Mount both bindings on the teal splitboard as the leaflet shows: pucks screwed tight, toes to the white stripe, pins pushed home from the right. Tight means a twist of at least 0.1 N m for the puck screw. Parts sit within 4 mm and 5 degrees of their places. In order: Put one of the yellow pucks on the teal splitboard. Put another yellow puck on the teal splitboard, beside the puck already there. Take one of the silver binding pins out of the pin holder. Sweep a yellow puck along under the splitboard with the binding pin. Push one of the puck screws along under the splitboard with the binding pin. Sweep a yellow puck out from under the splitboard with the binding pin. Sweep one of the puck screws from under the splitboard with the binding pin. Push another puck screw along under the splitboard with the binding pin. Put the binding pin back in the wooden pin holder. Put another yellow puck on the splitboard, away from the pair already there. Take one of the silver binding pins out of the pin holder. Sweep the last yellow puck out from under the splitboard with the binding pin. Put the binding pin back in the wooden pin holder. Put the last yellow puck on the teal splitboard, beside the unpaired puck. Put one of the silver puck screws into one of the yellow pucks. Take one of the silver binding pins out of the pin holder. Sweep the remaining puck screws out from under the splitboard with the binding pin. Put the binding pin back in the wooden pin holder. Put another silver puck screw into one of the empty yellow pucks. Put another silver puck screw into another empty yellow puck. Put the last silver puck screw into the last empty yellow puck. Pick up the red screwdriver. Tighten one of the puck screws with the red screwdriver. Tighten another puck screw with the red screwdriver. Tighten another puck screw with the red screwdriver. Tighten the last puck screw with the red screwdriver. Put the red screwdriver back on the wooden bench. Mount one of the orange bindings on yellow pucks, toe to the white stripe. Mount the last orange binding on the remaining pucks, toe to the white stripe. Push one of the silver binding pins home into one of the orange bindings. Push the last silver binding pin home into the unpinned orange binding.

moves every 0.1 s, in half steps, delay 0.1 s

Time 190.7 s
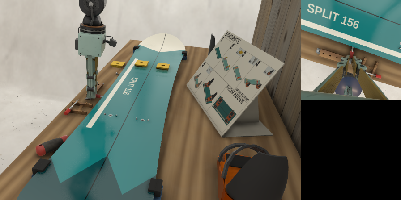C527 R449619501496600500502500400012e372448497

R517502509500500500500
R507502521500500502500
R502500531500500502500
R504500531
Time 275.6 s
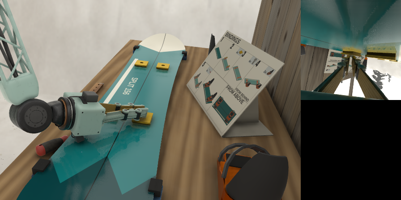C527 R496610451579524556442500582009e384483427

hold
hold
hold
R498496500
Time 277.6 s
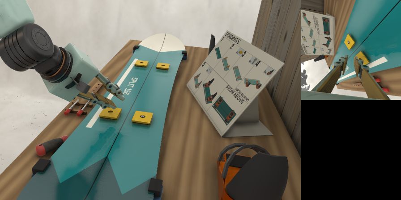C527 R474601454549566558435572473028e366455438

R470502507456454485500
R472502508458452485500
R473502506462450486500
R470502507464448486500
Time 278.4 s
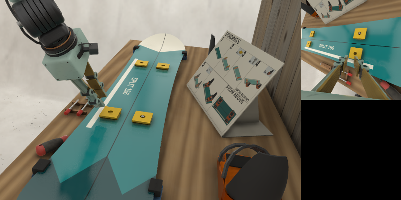C527 R462602456530585544500546411028e361445450

R470502507473442492500
R470502507473440494500
R470502507475440494500
R470502507477440494500
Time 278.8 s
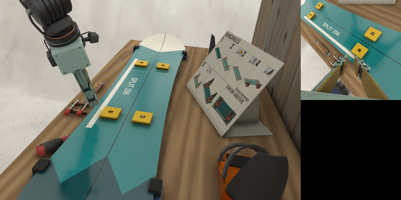C527 R456602458519591536542526413028e360443455

R470502507477440494500
R470502507476438496500
R470500507478438497500
R473502506478440497500
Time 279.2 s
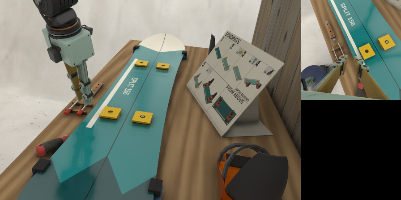C527 R449602459510596527578510438028e359441461

R472502508478440497500
R472502508478442499500
R479500505484454499500
R488500502490472500500
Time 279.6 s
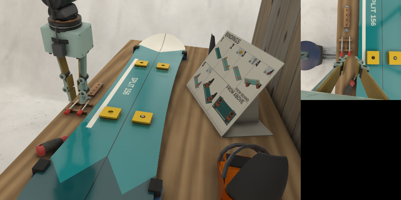C527 R443603460503599515597501476028e358438467

R494500501494486501500
hold
hold
hold
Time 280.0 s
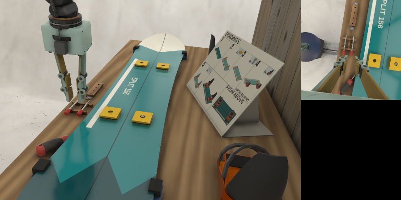C527 R442603461502599512599500485028e357437470

hold
R500524500
R502550500
R502564502
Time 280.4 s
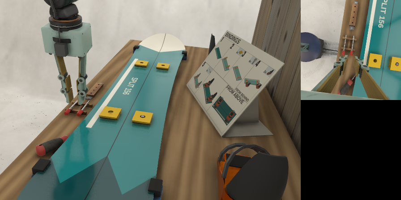C527 R442606461502599512599500485028e358438469

R500558502
R500546502
R500536500500502498500
R498524500
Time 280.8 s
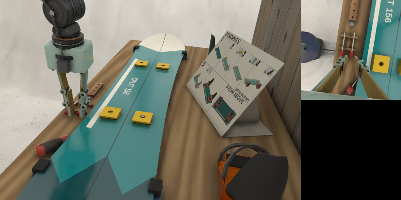C527 R443617461501599512599500485028e365444468

R500514498
R500506500
hold
R500500500500500500472
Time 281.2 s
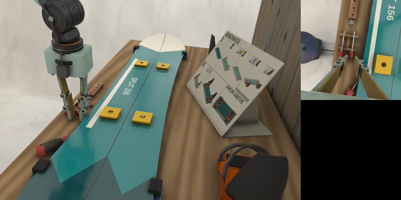C527 R442620461502599512599500484028e367446467

hold
hold
hold
hold
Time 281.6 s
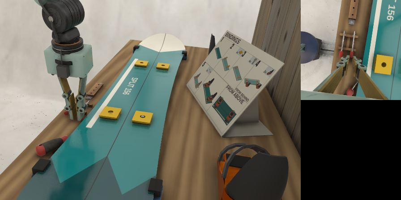C527 R443620461502599512599500484013e367446467

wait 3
R500474502
R499450504500504500500
R500444514500524502500
R502462527499544504500
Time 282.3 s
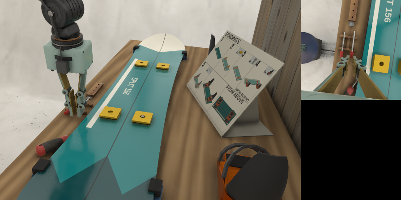C527 R442615461503599512599500483012e364443468

R504480537501556504500
R504490539501562504500
R504498537501564504500
R504498537501562504500
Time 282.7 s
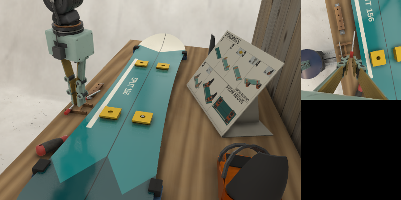C527 R443609468504599510585502447012e360439474

R504496539501562504500
R502496539501562504500
R502496539501562504500
R504496537501562504500
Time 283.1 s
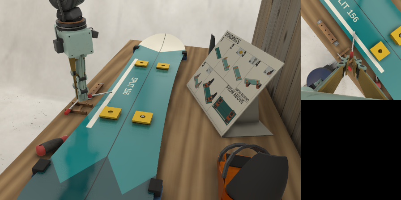C527 R444609476506600508552504414012e360438479

R506496537501562504500
R504496537501562504500
R504496539501564504500
R504496539499564504500
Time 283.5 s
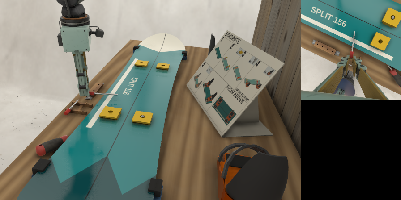C527 R445608484506600506507505400012e359437485

R504496539499562504500
R502496537501562504500
R502496537501564504500
R504496537501564504500
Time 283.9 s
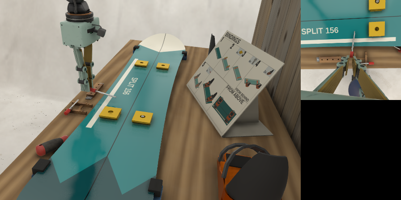C527 R445607492505600503461504408012e360437491

R504496539501562504500
R504496539502562502500
R502496539499564504500
R502500537501562504500
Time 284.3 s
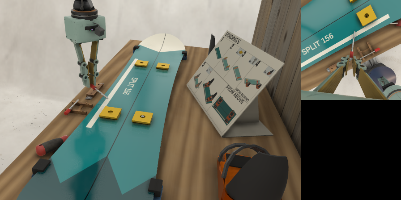C527 R446606500503600501423503436012e361438496

R505516533501554504500
R504532527502544502500
R501550516502526500500
R499552504
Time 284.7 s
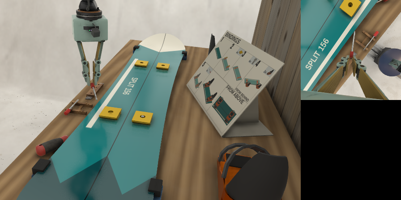C527 R447609508500600500404500471012e364441500

R500540498
R500522500500500500500
R500506500
R498502498498498500500
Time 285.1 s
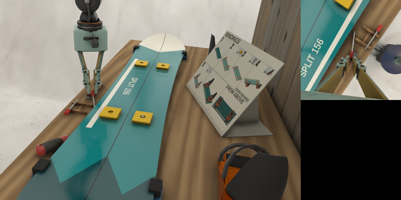C527 R447618508500600501403500475012e369445501

R493500491498484500500
R488500484496468497500
R486500475496460497500
R486500473496460499500
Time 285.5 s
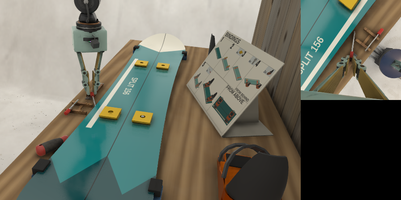C527 R446618506501600499407500464012e368444501

R490502472496462499500
R492504474498464500500
R501502482500472502500
R509500491502482502500
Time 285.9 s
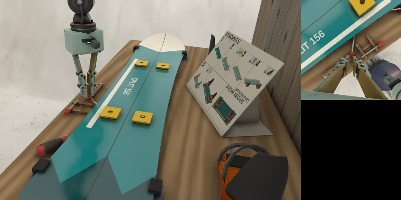C527 R443618501503600498421501439012e366443498

R509500497502490502500
hold
hold
R506500499500494500500
